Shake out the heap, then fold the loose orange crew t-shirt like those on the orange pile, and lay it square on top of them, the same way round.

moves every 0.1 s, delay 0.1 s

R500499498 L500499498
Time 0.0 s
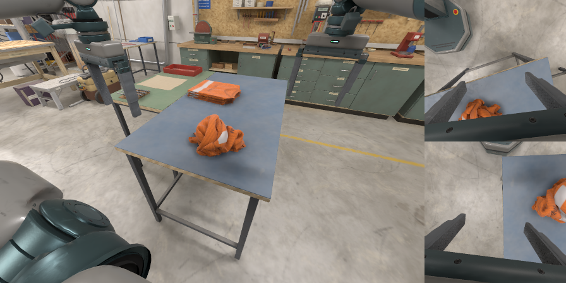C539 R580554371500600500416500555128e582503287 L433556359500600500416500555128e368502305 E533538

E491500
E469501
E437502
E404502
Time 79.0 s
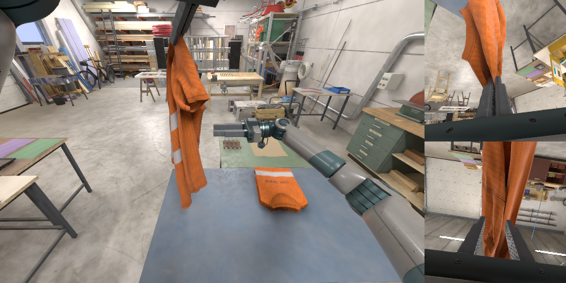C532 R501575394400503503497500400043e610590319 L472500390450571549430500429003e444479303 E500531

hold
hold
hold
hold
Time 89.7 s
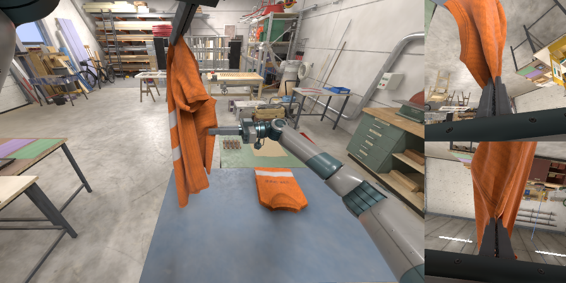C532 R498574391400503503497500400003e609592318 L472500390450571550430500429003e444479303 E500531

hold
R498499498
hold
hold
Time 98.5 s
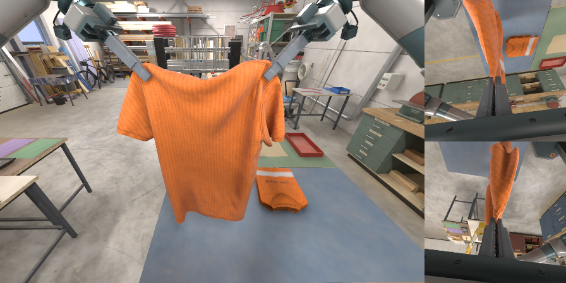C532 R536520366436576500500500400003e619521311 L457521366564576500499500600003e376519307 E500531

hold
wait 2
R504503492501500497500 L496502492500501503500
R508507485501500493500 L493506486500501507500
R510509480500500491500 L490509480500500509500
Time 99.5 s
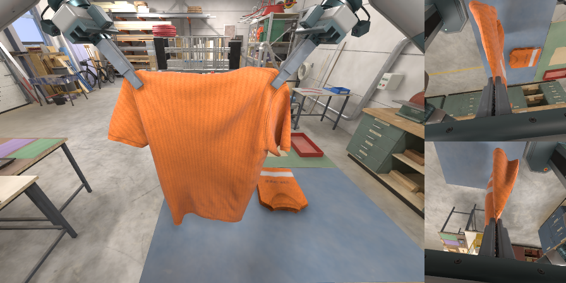C532 R541525358447585500500500400003e623519308 L452525357552585500500500600003e373517303 E500531

L497503493499500503500
R501500497500499499500
hold
R501499498
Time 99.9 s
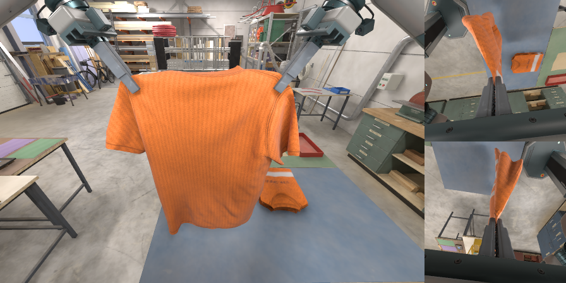C532 R542526356450586500501500400003e623519307 L451527356550587500499501600003e372517303 E500531

R501499498500500500500
hold
R500499498 L500498497
L500498497
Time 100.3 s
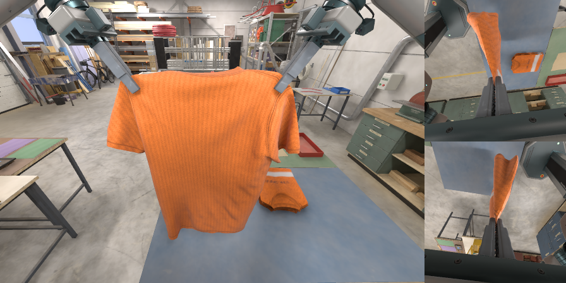C532 R542526356450587500501500400003e623519307 L451526356550587500499501600003e372516303 E500531

hold
hold
hold
hold
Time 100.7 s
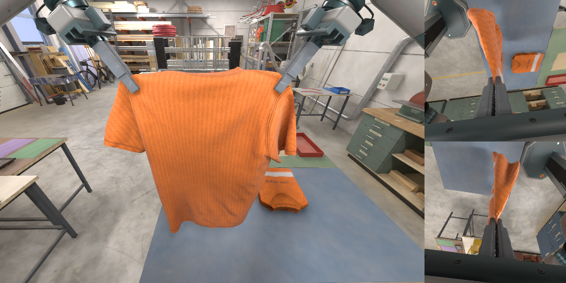C532 R542526356450587500501500400003e623519307 L451526355550587500499501600003e372516303 E500531

hold
hold
hold
hold
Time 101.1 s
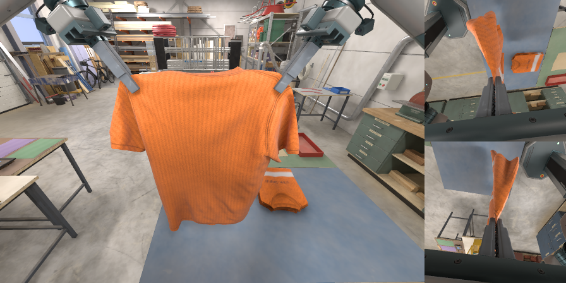C532 R542526356450587500501500400003e623519307 L451526355550587500499501600003e372516303 E500531

hold
hold
R500482510e484486506 L500482511
R500465523e469475510 L500466523
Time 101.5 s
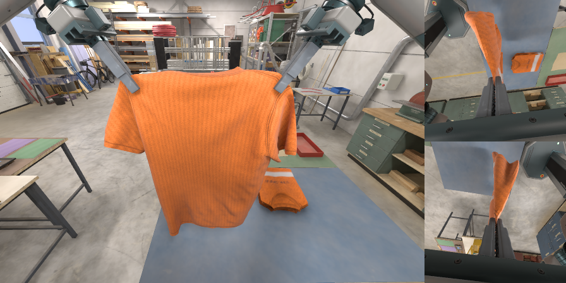C532 R542525357450586500501500400003e622518308 L451525357550587500500501600003e373516303 E500531

R500453532 L501454532
R500453535 L500453535
R500459530 L500458530
R499473517 L500473517
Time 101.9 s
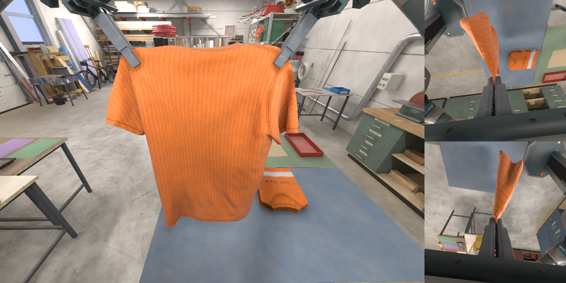C532 R542509369449586499501499400003e606506312 L451509369551586499500502600003e390505309 E500531

R500494501 L500494500
R500518483 L500518482e476513493
R501535470 L500535470501500500500
R501545463e547534490 L500545464
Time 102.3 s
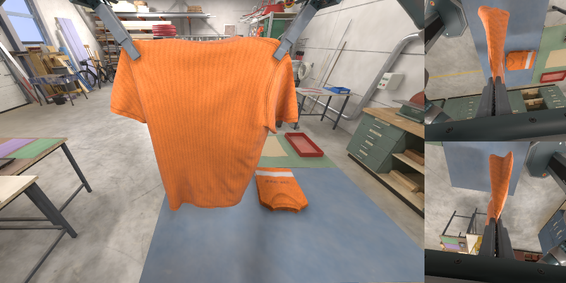C532 R542513367450587501500501400003e610509311 L451512366549587500499500600003e385507307 E500531

R501548462e544533488 L500548462
R501549463e540531486 L500549462
R500546465e533529488 L501546464
R500531474e521521492 L500532475
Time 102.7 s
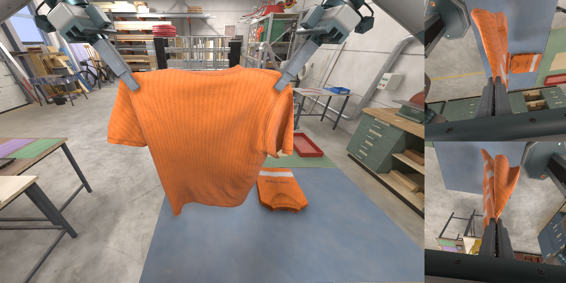C532 R542530354450587501500501400003e626520305 L452530354550587501499500600003e370518301 E500531

R500512487 L500512488
R500486507 L500486507
R500467523 L500467523
R500455532 L500455532
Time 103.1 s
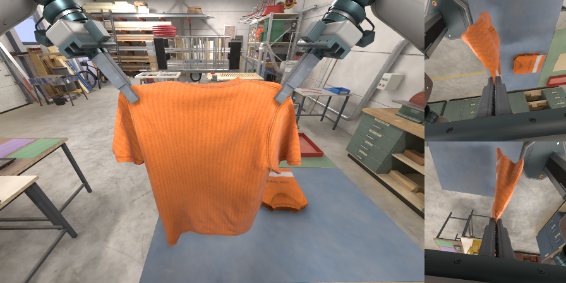C532 R542528355450586499501500400003e625520307 L451528354550586500500501600003e371518303 E500531

R500452535 L500452535e543469519
R500450534 L500451534e549465518
R500450532 L500451532e555464517
R499462522 L500462523e547472513
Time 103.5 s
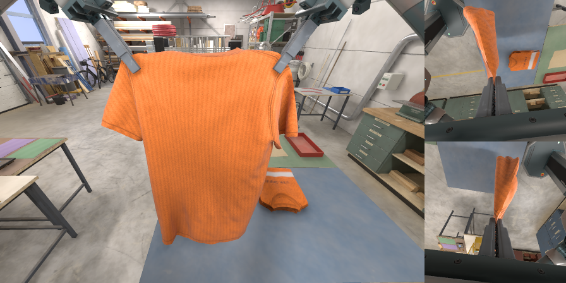C532 R542511367449586499501499400003e609508311 L451511367550586499500501600003e387506308 E500531

R500479510
R500504493 L500504494
R501525478 L501525477
R501539466e545531491 L500539465
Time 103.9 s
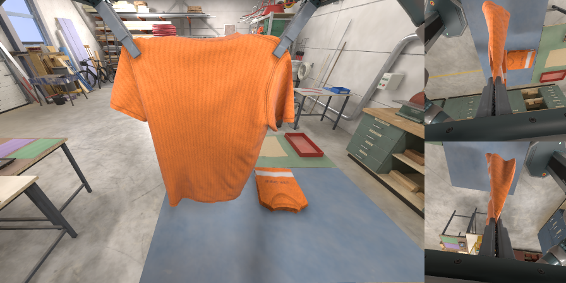C532 R542510368450587500500500400003e608507311 L451510368549587500499500600003e388505308 E500531

R501544461e546533488 L500544460
R500545459e542532487 L500545459
R500545460e537530487 L500545460
R500535469 L500534469
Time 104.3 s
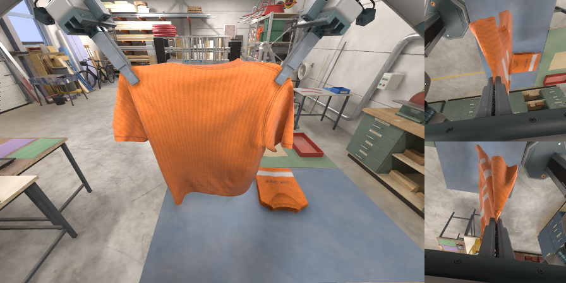C532 R542526355450587501500501400003e624518306 L452526355550587501499499600003e372517302 E500531

R501519482 L500519482
hold
hold
R500500499
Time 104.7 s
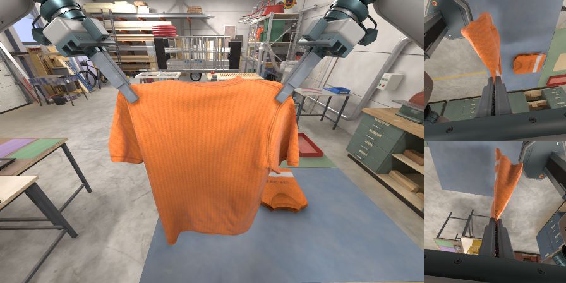C532 R542531351450586500501500400003e628521305 L452531351550587500500500600003e368520301 E500531

hold
hold
hold
hold
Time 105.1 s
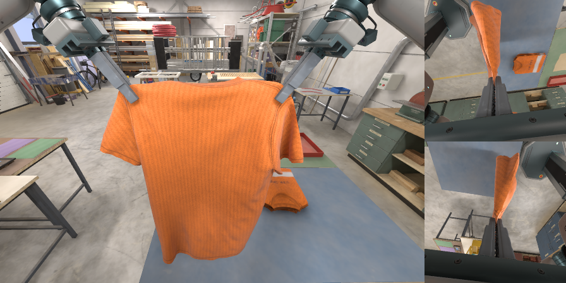C532 R542531351450587500501500400003e628521304 L452531350550587500500500600003e368520300 E500531

hold
hold
hold
hold
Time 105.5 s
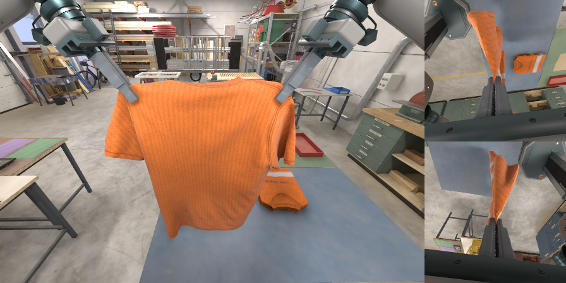C532 R542531351450587500501500400003e628521304 L452531351550587500500500600003e368520300 E500531

hold
hold
hold
L500499499
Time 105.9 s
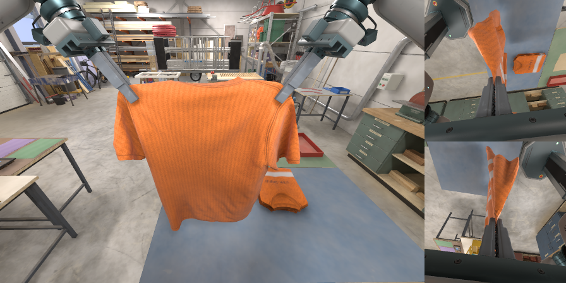C532 R542531351450587500501500400003e628521305 L452531350550587500500500600003e368520300 E500531

hold
hold
L500499499
hold
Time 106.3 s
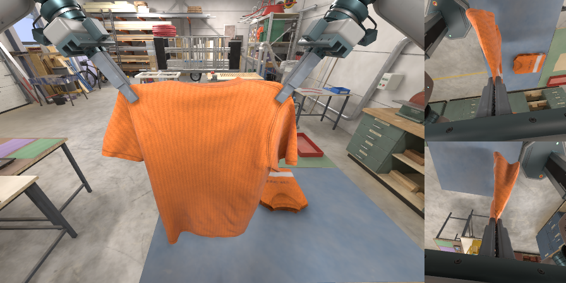C532 R542531351450587500501500400003e628521304 L452531351550587500500500600003e368520300 E500531

hold
hold
hold
hold
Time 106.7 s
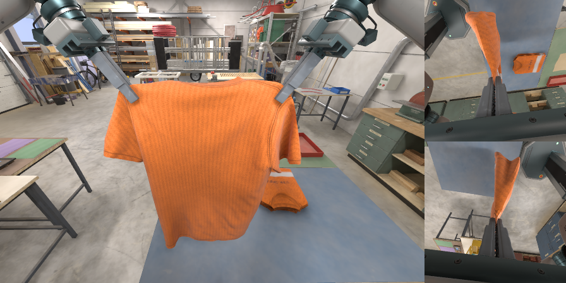C532 R542531351450587500501500400003e628521304 L451531351550587500500500600003e368520301 E500531

hold
hold
hold
hold
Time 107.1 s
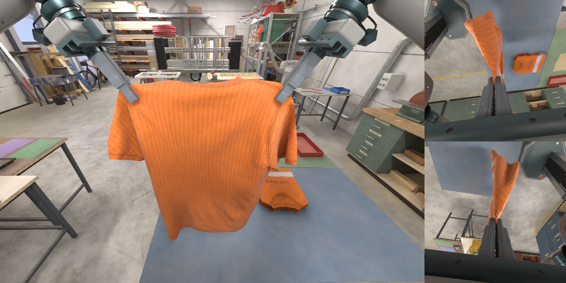C532 R542531351450587500501500400003e628521304 L451531351550587500500500600003e368520301 E500531

hold
hold
hold
hold
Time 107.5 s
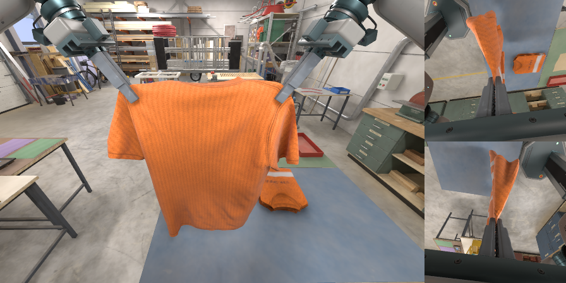C532 R542531351450587500501500400003e628521304 L451531351550587500500500600003e368520301 E500531

hold
hold
hold
hold
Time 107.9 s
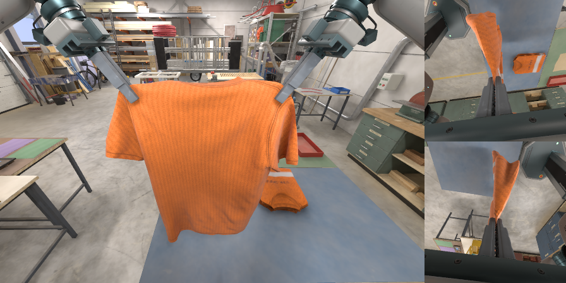C532 R542531351450587500501500400003e628521304 L451531351550587500500500600003e368520301 E500531

hold
hold
hold
hold
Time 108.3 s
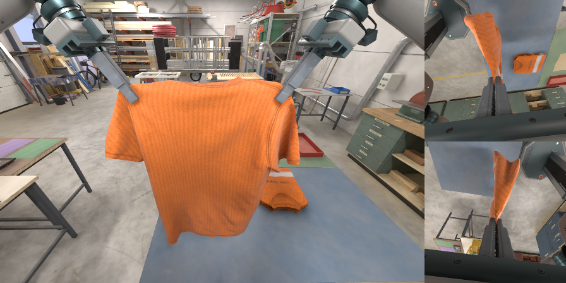C532 R542531351450587500501500400003e628521304 L451531351550587500500500600003e368520301 E500531

hold
hold
hold
hold
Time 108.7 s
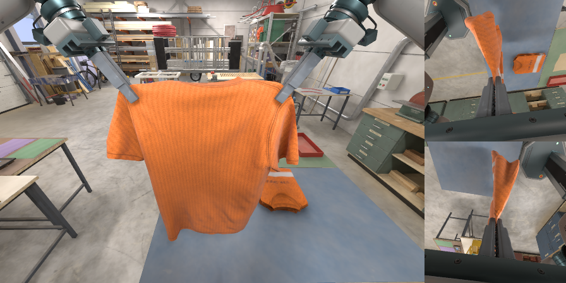C532 R542531351450587500501500400003e628521304 L451531351550587500500500600003e368520301 E500531

hold
hold
hold
hold
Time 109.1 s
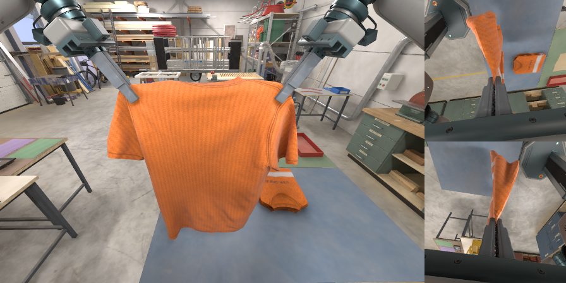C532 R542531351450587500501500400003e628521304 L451531351550587500500500600003e368520301 E500531

hold
hold
hold
hold
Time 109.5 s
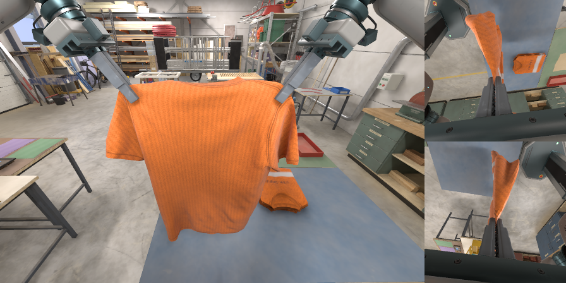C532 R542531351450587500501500400003e628521304 L451531351550587500500500600003e368520301 E500531

hold
hold
hold
R497499488 L496499489
R494499479 L492499479e488501488
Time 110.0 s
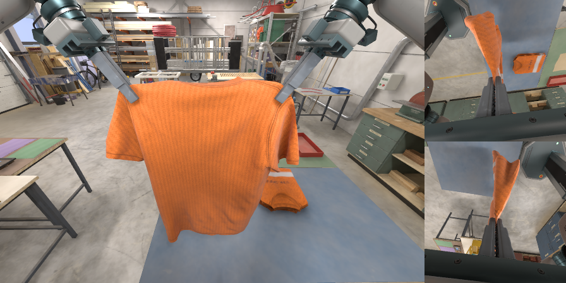C532 R542531351450587500501500400003e628521304 L451531351550587500500500600003e368520300 E500531

R492498471 L488499471
R492498468 L488498468
R494498465 L492499466
R497499465 L496499464
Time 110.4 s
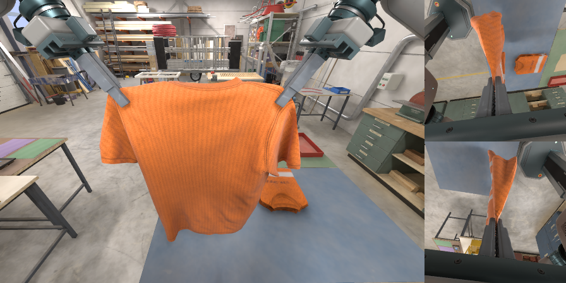C532 R539532342450587500500501400003e631521302 L448531342550587501499500600003e361521294 E500531

R501499464 L500499463
R502499462e512499486 L501499462e488501484
R502499461e511497486 L501499461e489500483
R501499460e511498486 L501499460e489500483
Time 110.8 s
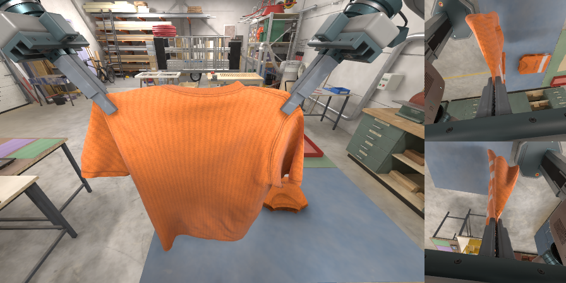C532 R539531329450587500500501400003e636521296 L447531329550587500499500600003e356522287 E500531

R501499460e510498487 L500498460
R500499461 L500499461
R500499462 L500499462
R501499462 L500499462
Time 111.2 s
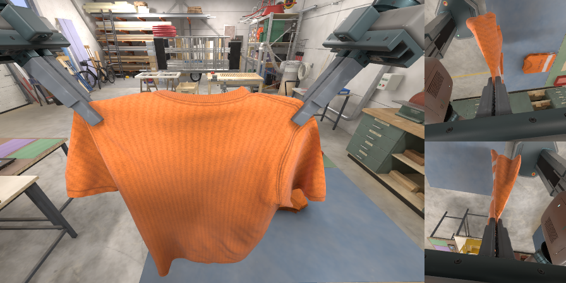C532 R539531316450587500500501400003e640520292 L447531316550587501499500600003e352522282 E500531

R501500462 L500499462
R501500462 L501499462
R501502467 L501502467
R501505474e507499489 L500505474
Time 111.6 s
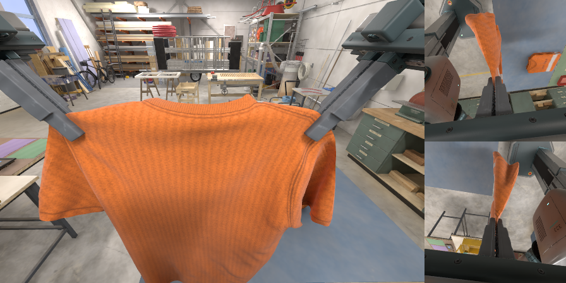C532 R539532303450586500500501400003e642519287 L447531303550587501499500600003e349522276 E500531

R501508479e506501491 L500508479
R500508481 L500508481
R501509481 L500509481e494503489
R501508481 L500508481
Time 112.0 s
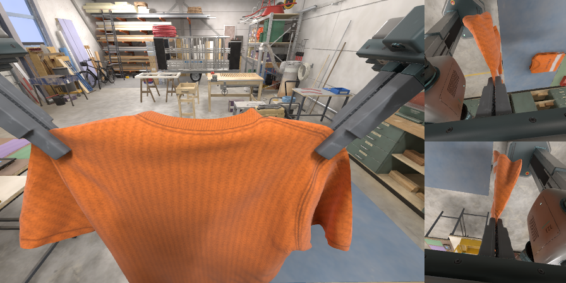C532 R539534296450587500501500400003e645520284 L447534295550587500499500600003e347524273 E500531

R501505486 L500505486
hold
R500500497
hold
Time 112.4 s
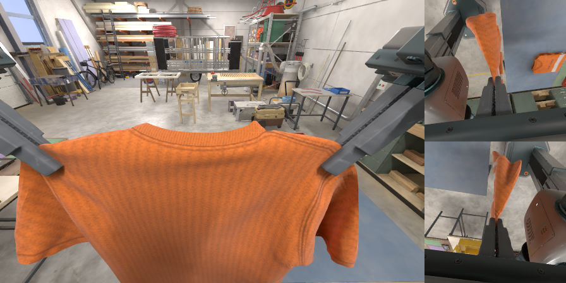C532 R539536292450586500501500400003e646520283 L447536292550587500499500600003e346524271 E500531

hold
L500499498
hold
hold
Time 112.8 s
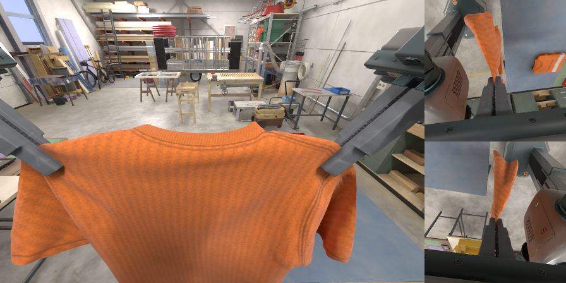C532 R539537292450587500501500400003e646520283 L447536291550587500500501600003e346524271 E500531

hold
hold
R501499499
hold
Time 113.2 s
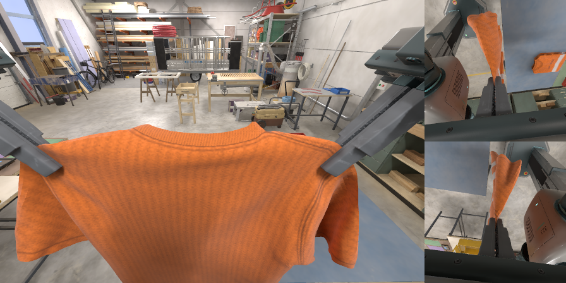C532 R539537292450587500501500400003e646520283 L447536291550587500500500600003e346524271 E500531

hold
L500500498
R500502498e499502500 L500502498e500503501
R500506498e499507501 L500506498e500508501
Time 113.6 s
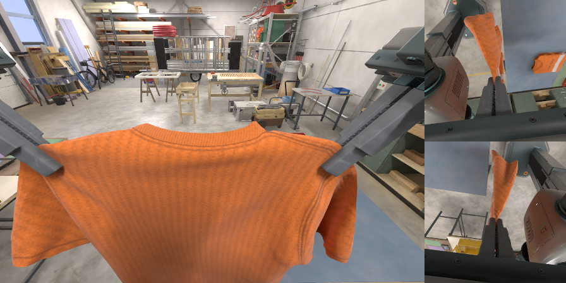C532 R539536292450586500501500400003e646520283 L447536291550587500500500600003e346524271 E500531

R500511499e499512501 L500511499e500513501
R500516499e499517501 L500516499e500517501
R501520499e500521501 L501520499e500521501
R501525498e501525501 L501524498e500524500
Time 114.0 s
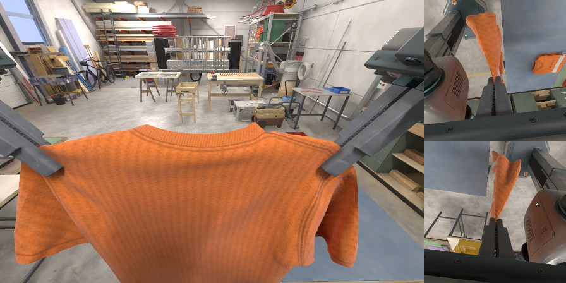C532 R539537292450587500501500400003e646521283 L447537292550587500500500600003e346525271 E500531

R501528498e501527500 L500528498e499527500
R500527498e500526501 L500527498e499527500
R500525498e500525501 L500526498e499526500
R500522498e499524501 L500522499e500524501
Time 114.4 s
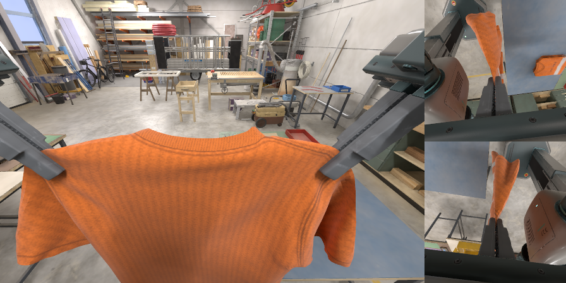C532 R539538292450587500501500400003e646522283 L447538291550587500500500600003e346526271 E500531

R500522499e499524501 L500522499e501524501
R501524499e499526501 L500524499e500526501
R501524499e499526501 L500524498e500526501
R501525498e500526501 L500525498e500527501
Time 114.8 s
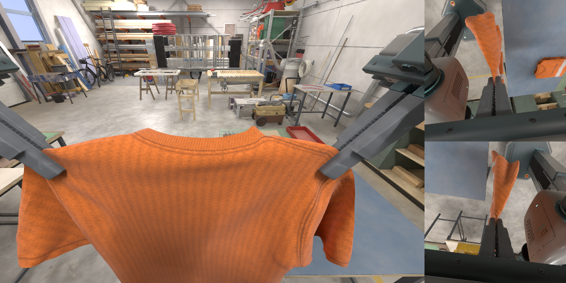C532 R539538292450587500501500400003e646522283 L447538292550587500500500600003e346526271 E500531

R500523498e499524501 L500523498e500525501
R500523498e499524501 L500523499e500524501
R500522499e499524501 L500522499e500524501
R500524499e500525501 L500524499e500525501
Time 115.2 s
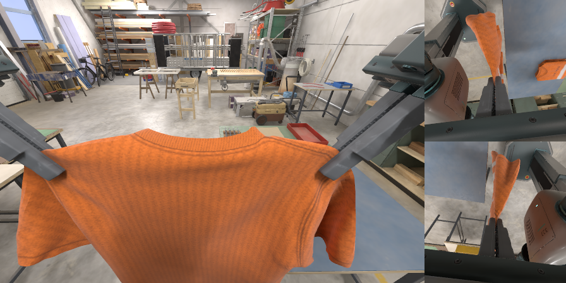C532 R539538292450587500501500400003e646522283 L447538292550587500500500600003e346526271 E500531

R501524499e500525501 L500524498e500525501
R501522498e500523501 L500522498e500524501
R501521498e500522501 L500521498e500523501
R500520498e499521501 L500520499e501521501
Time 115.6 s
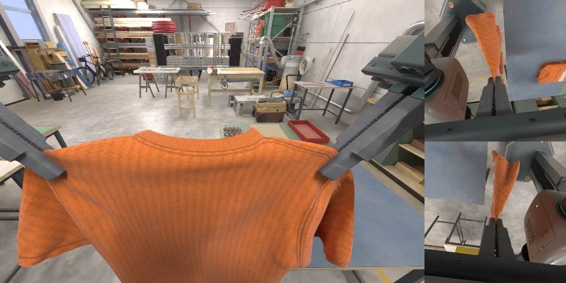C532 R539538292450587500501500400003e646522283 L447538291550587500500500600003e346526271 E500531

R500521499e499522501 L500521499e501522501
R500521499e499523501 L500521499e501523501
R501523499e499524501 L501523498e500524501
R501523498e500524501 L501523498e500524501
